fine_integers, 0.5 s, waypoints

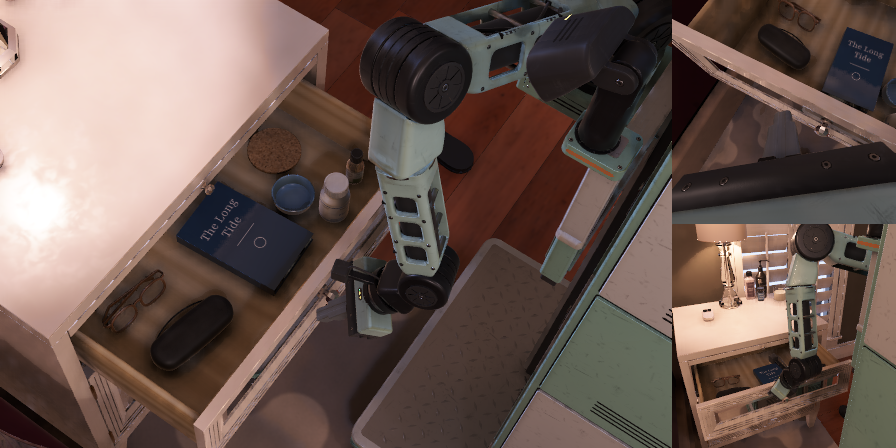R 380 318 733, 54 28 -80, 61 -78 15, 0. Camera 57 910 2216, 24 -43 -87, -82 -56 6
37954,31787,73337,-27256,-10218,-9736,0

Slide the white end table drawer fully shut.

41541,31746,70806,-27437,-9833,-9749,0
